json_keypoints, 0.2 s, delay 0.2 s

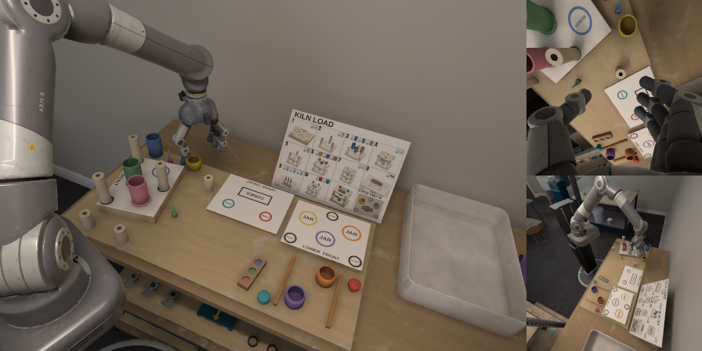R 602 213 1045, 2 0 -100, 98 -22 2, 80, tips 0 -52 176, 30 50 178, 0 51 178, -30 51 178. Base. Camera 56 -460 1711, 59 44 -67, 66 -75 8
{"arm": {"points": [599.1, 213.0, 1165.1, 552.9, 223.7, 1044.1, 650.2, 201.8, 1046.2], "thumb": [0.0, -52.4, 176.1], "index": [30.3, 50.3, 177.7], "middle": [0.0, 50.6, 178.0], "ring": [-30.3, 50.5, 177.9]}, "base": [0.0, 0.0, 0.000]}

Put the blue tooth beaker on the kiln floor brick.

{"arm": {"points": [602.0, 278.4, 1184.7, 552.1, 290.6, 1064.0, 655.3, 266.4, 1065.5], "thumb": [0.0, -56.3, 176.1], "index": [30.3, 53.3, 177.7], "middle": [0.0, 53.6, 178.0], "ring": [-30.3, 53.5, 177.9]}, "base": [-0.1, 0.0, 0.000]}
